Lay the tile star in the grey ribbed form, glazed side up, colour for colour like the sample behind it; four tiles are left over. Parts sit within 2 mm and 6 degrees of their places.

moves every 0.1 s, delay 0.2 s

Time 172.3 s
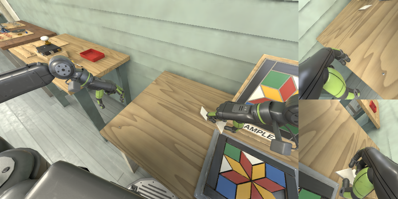C547 R566602304509599512419500559018t517524607i517568608m506545563r490543556l478542550e629555229 L455599335506599489414500449071t515496624i524410625m506410625r491459566l478460560e373555282

R536516445
R535515446
R535515447499500499500e474496431 Le500499500
R532514452
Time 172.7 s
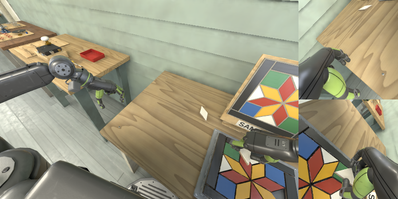C547 R580608280507599512417499556018t517524607i517568608m506545563r490543556l478542550e627556197 L454599335506599490414500449071t515496624i524410625m506410625r491459566l478460560e373555282

R528511459
R522509468
R516507477
R510505486
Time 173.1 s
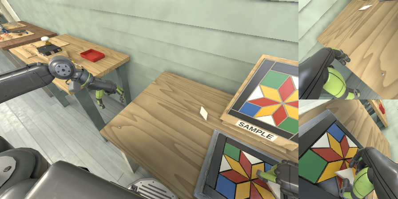C547 R593614260508599512417500556018t517523607i517568608m506545563r490543556l478542550e615555171 L454599336506599490414500449071t515496624i524410625m506410625r491459566l478460560e373555282

R506503493
R503501497
hold
hold
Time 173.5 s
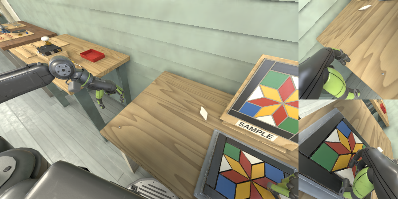C547 R597616254508599512417500556018t517524607i517568608m506545563r490543556l478542550e610554165 L454599335506599490414500449071t515496624i524410625m506410625r491459566l478460560e373555282

hold
hold
R500500502t498504498
R500500503
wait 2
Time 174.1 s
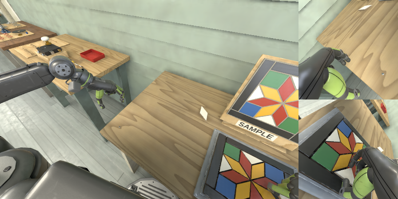C547 R597616254508599512417500556018t517524607i517568608m506545563r490543556l478542550e610554165 L454599335506599490414500449071t515496624i524410625m506410625r491459566l478460560e373555282

hold
R499501500500499500500
R498503499
R499505500500499500500
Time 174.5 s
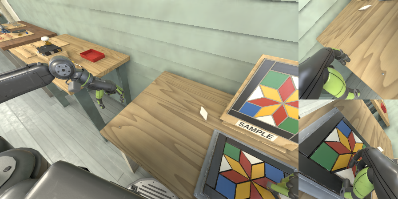C547 R597616255508599512417500556018t516524607i517569609m506545563r490543556l478542550e611554165 L454599335506599490414500449071t515496624i524410625m506410625r491459566l478460560e373555282

R500506500
R500505500
R500503501
hold
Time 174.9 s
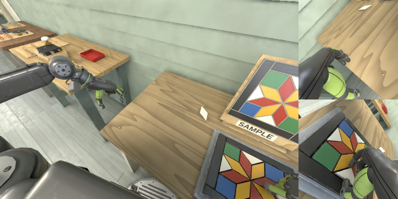C547 R597618254508599512417500555018t516524607i517569609m506545563r490543556l478542550e611554166 L454599335506599490414500449071t515496624i524410625m506410625r491459566l478460560e373555282

hold
hold
R501499500t501505498
hold
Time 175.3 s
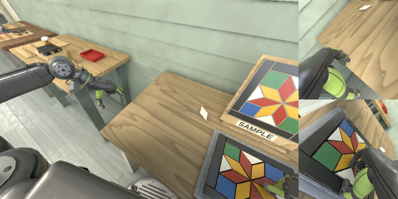C547 R597619255508599512417500555018t516523607i517568608m506545563r490543556l478542550e611554166 L454599336506599490414500449071t515496624i524410625m506410625r491459566l478460560e373555282

R500500500500501500500
R500501500
R500502500
hold
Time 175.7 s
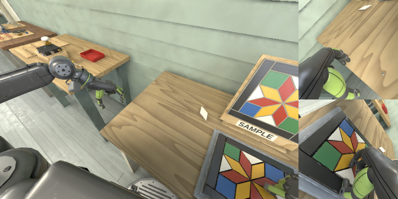C547 R597618254508599512417500555018t517523607i517568608m506545563r490543556l478542550e611554165 L454599335506599490414500449071t515496624i524410625m506410625r491459566l478460560e373555282

hold
R500500500
R500499500499499500500
hold
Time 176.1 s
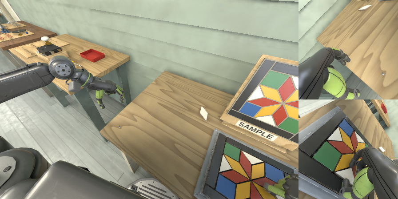C547 R597619254508599512417500556018t517523607i517568608m506545563r490543556l478542550e611554165 L454599335506599490414500449071t515496624i524410625m506410625r491459566l478460560e373555282

R501500501500499500500
R501501501
R500502501
hold
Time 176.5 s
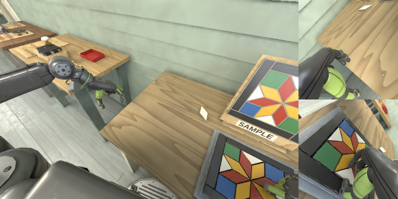C547 R597618254507599512416500555018t517523607i517568608m506545563r490543556l478542550e611554166 L454599335506599490414500449071t515496624i524410625m506410625r491459566l478460560e373555282

hold
R501501500t500504498i501496499
R501499500t500501500i500498500
Rt500499500i500501500
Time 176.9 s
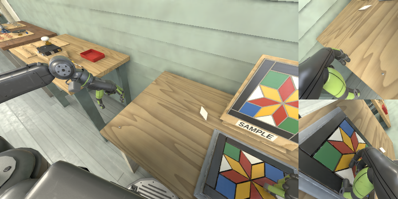C547 R597619254507599512416500555018t517523607i517568608m506545563r490543556l478542550e611554166 L454599335506599490414500449071t515496624i524410625m506410625r491459566l478460560e373555282

R500499501t499496500i499503499
R500494501t500496501i500504500
R500487501500499500500t499496500i499506500m500499504r500499502l500499501
R501483506498498501500t499496499i499506500m500500506r500498506l501498505
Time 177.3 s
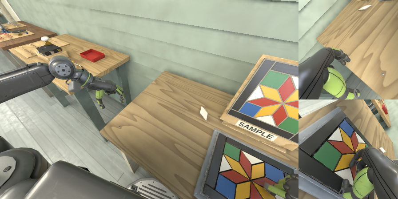C547 R597618254507599512416500555021t517521607i517570607m506545563r490543556l478542550e611554166 L454599335506599490414500449071t515496624i524410625m506410625r491459566l478460560e373555282

R503480512497496502500m500500506r500499504l500498504
R504475518495494503500m500500506r501497504l501498506
R505468523493493504500m500499505r501498504
R506463527491492504500m500499504l501500504
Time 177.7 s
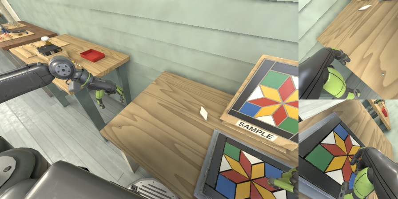C547 R598610258505599509414500551029t516517607i516576608m506544569r490542560l478540555e613554169 L454599336506599490414500449071t515496624i524410625m506410625r491459566l478460560e373555282

R506461528491492504500r500500502l501500502
R504464525492492504500m500500501r500500502l500500502
R503469521493493503500m500500501l500500501
R503477516495495502500
